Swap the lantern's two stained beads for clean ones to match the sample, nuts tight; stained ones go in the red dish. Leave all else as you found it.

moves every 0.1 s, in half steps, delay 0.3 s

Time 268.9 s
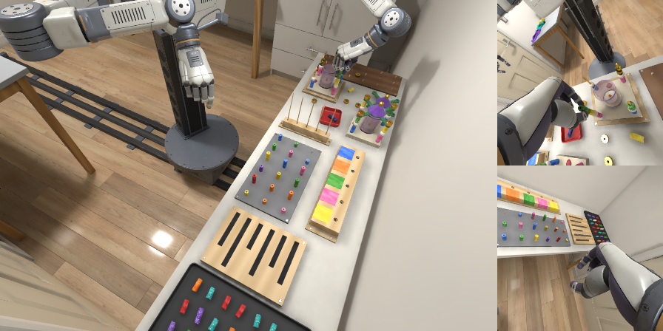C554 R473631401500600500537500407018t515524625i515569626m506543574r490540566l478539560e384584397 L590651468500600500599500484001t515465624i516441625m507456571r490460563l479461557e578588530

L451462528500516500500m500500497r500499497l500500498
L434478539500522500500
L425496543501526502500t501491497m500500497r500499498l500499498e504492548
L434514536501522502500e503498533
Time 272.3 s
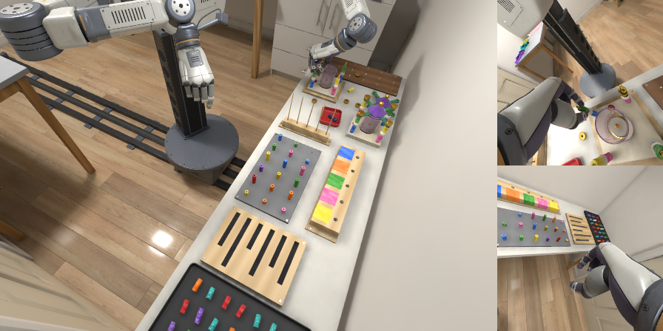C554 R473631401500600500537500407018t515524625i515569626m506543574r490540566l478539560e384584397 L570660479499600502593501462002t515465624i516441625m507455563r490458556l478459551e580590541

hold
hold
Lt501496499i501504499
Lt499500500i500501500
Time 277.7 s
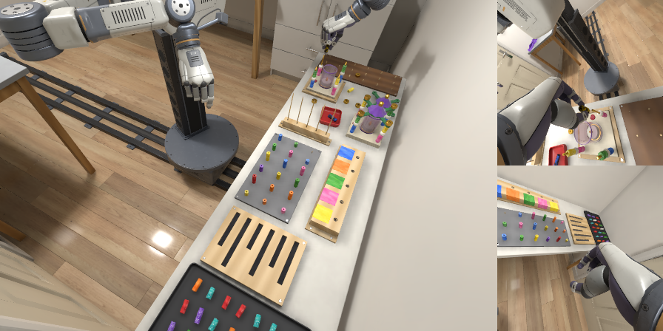C554 R473631401501600500537500407018t515524625i515569626m506543574r490540566l478539560e384584397 L581643495500600500599500484002t516466624i516442626m507455563r490458556l478458551e579585562

L507514388500480500500e501502400
L507526388500480500500e494504398
L506536391500480500500e487512399
L507552398499482498500
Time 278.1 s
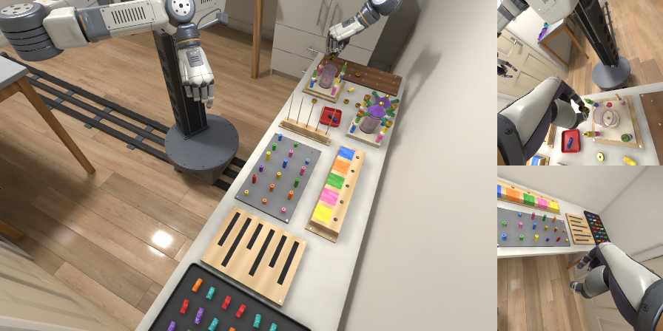C554 R473631401500600500537500407018t515524625i515569626m506543574r490540566l478539560e384584397 L582643474500600500600500497002t516466624i516442626m507455563r490458556l478458551e580584543

L507564408499484498500
L505574425499488498500
L504580444499490498500
L504574464499492498500
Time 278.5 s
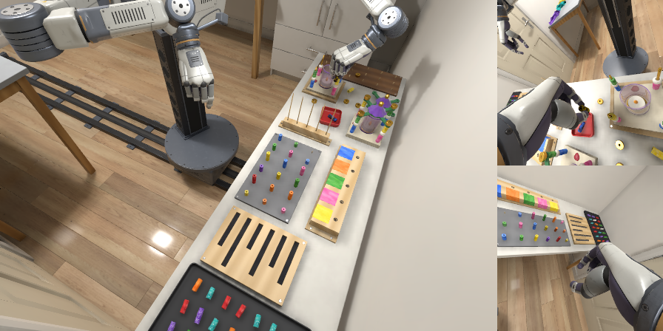C554 R473631401500600500537500407018t515524625i515569626m506543574r490540566l478539560e384584397 L584653453499600501599500510002t516466624i516442626m507455563r490458556l478458551e576590522

L502560480t500491497r500499499
L501538492e488514481
L502518496e493504491
hold
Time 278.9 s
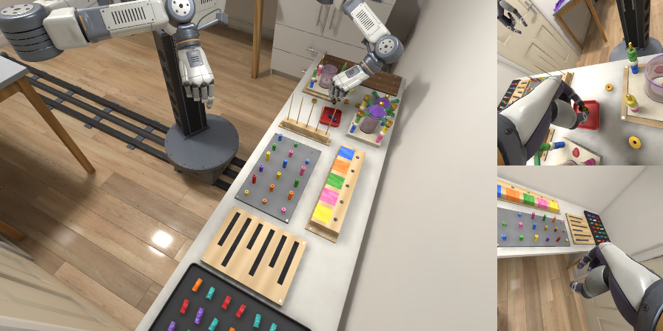C554 R473631401500600500537500407018t515524625i515569626m506543574r490540566l478539560e384584397 L584668444500600501599500516002t516466624i516441626m507455563r490458556l478458551e571599511

L500502500
hold
hold
L500508500501508502500
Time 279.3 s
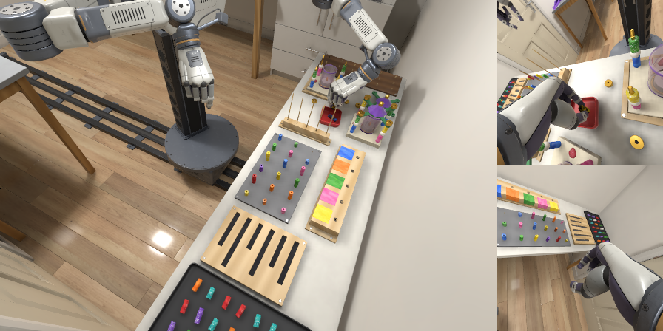C554 R473631401500600500537500407018t515524625i515569626m506543574r490540566l478539560e384584397 L584670443500600500599500515002t515465624i516441626m507455563r490457556l478458551e571600509

L499516498501518502500
L499524496504524502500
L499526496504522502500
L499524498503514500500
L500516500502506499500
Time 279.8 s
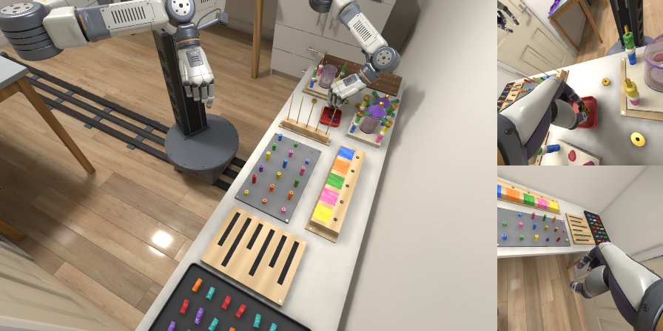C554 R473631401500600500537500407018t515524625i515569626m506543574r490540566l478539560e384584397 L585673443499600501600501505002t515465624i516441626m507455563r490457556l478458551e566603503

hold
L500504500
hold
hold
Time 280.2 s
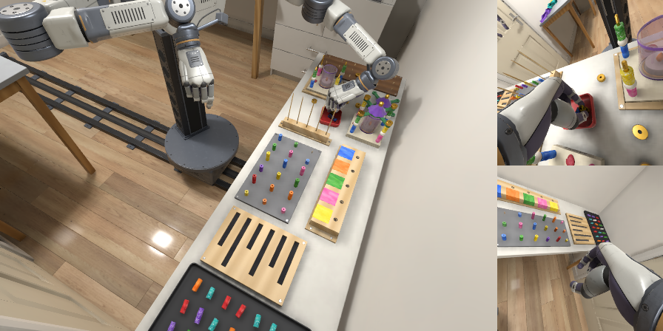C554 R473631401500600500537500407018t515524625i515569626m506543574r490540566l478539560e384584397 L584676443499600503600501499002t515465624i516441626m507455563r490457556l478458551e561607497

L500500500
hold
hold
Lt500496499i501505498
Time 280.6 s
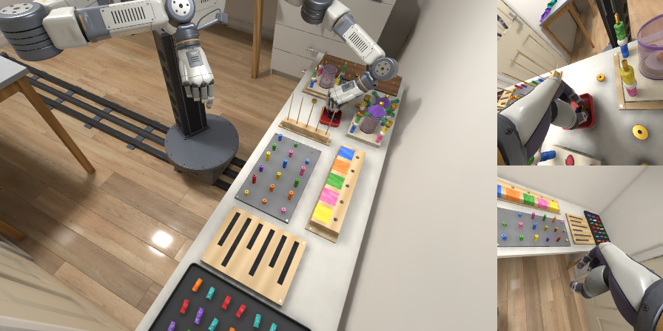C554 R473631401501600500537500407018t515524625i515569626m506543574r490540566l478539560e384584397 L584677443499600503600501499002t515466624i516442626m507455563r490457556l478458551e561607496

Lt500501500i500501500
Lt500502500i500498500
L500500500t500504500i499496500
Lt500510500i499488500m500500502r500501502l500501501
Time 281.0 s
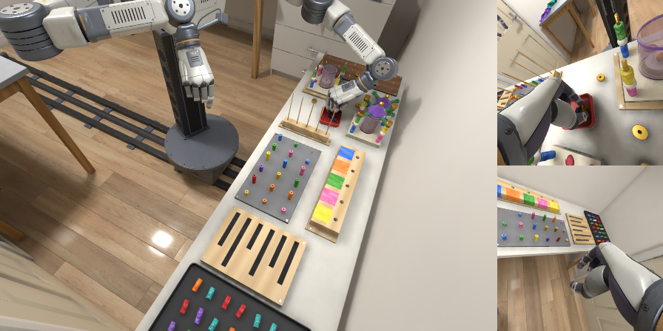C554 R473631401500600500537500407018t515524625i515569626m506543574r490540566l478539560e384584397 L584677443499600503600501499003t515467624i516441625m507455563r490457556l478458551e561607497

Lt500512500i499486500m500501506r500502506l500502505
Lt500508500i500490500m500501504r500501504l500501504
Li500496500m500503505r500503504l501502504
Lm499500505r500501505l501501504
